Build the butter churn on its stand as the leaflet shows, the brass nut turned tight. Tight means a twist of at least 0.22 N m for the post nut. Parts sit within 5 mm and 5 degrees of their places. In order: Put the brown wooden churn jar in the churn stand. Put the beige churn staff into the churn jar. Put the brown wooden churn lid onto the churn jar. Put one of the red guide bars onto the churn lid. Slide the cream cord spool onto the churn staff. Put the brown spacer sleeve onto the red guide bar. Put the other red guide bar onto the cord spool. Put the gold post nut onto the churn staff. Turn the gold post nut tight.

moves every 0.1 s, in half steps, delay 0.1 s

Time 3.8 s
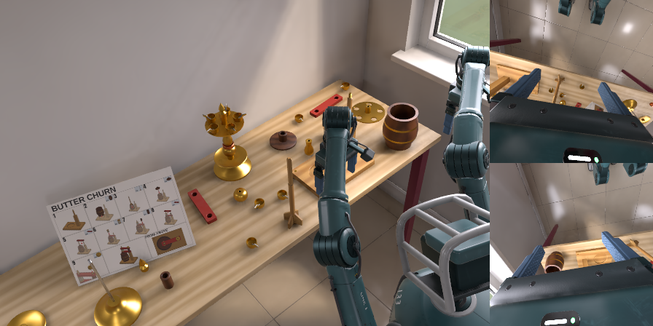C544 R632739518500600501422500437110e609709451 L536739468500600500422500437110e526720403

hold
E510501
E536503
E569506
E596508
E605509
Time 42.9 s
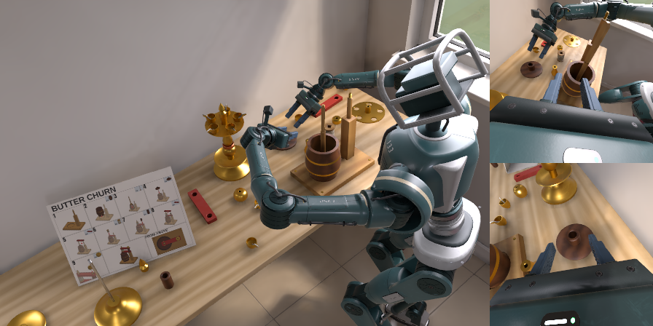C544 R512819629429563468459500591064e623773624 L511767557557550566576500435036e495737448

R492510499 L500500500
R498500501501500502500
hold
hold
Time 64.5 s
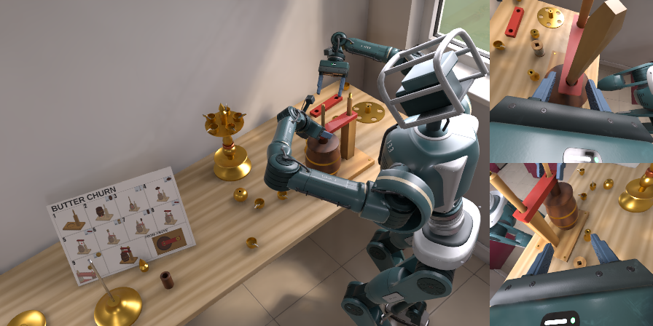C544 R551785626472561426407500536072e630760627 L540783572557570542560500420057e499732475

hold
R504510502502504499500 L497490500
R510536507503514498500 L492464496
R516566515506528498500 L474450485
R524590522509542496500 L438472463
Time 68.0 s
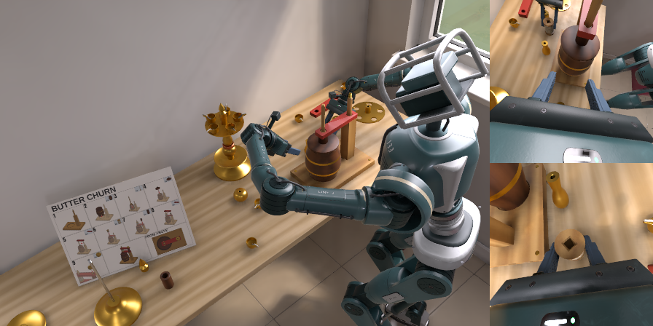C544 R551834627446571455437500577045e646769624 L511784555557570542560500420057e495737459

R500466500
R500448500
R500444500
R500458500
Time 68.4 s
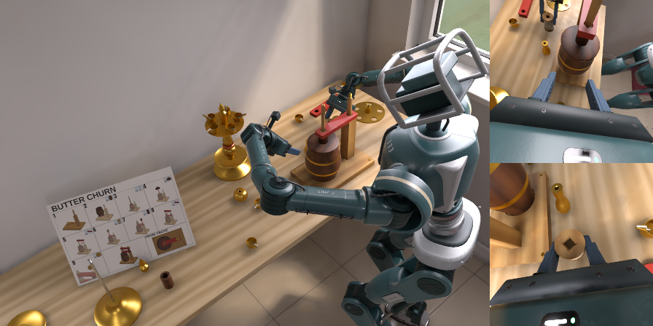C544 R551827627446571455437500577045e647767624 L511784555557570542560500420057e495737459

hold
R500496500
R500500500
hold
R500482497
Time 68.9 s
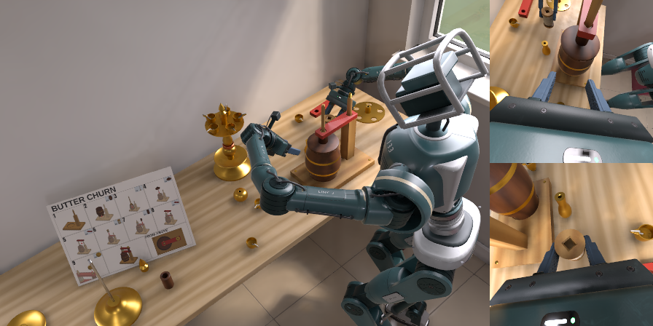C544 R551823627446571455437500577045e648765624 L511784555557570542560500420057e495737459

R498454491
R496422481500498500500
R495398466500494500500
R494386458500492500500e511466502
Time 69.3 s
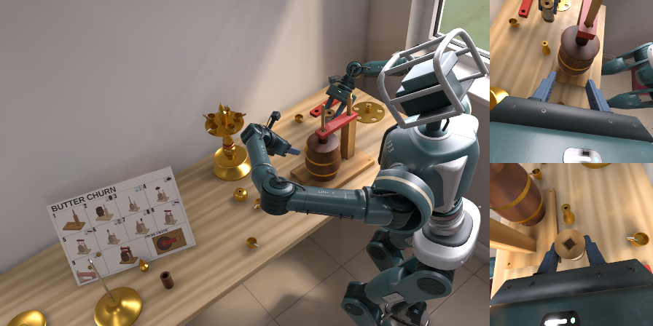C544 R551811624446571455436501577045e650762624 L511784555557570542560500420057e495737459

R493382453500492500500
R492382452500492500500
R492384449500490500500
R491386447500490500500
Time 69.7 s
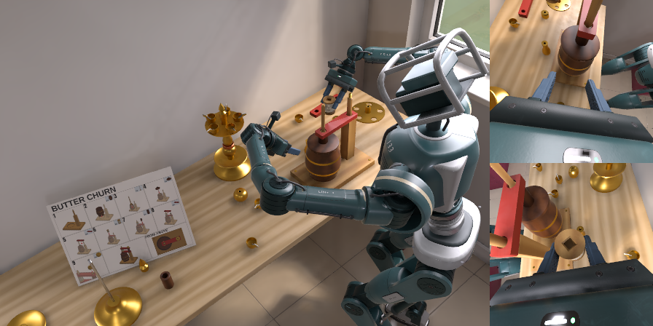C544 R549790616449571453432500574045e651756625 L511784555557570542560500420057e495737459

R491388444500490500500
R488390439498490501500
R486394433498490501500
R483404423500490500500
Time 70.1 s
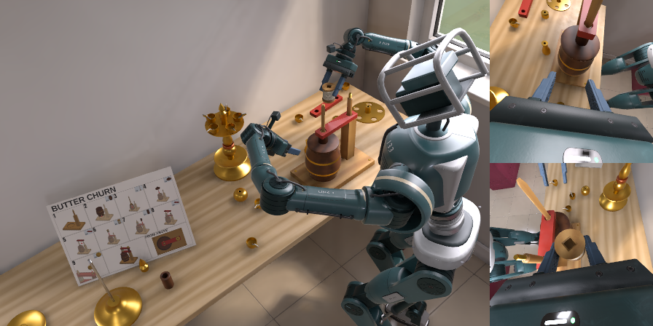C544 R547764603452571449427500568045e644754627 L511784555557570542560500420057e495737459

R481414413500492500500e434472508
R475426402500492500500e430468502
R472438397498492501500
R473460403498494501500
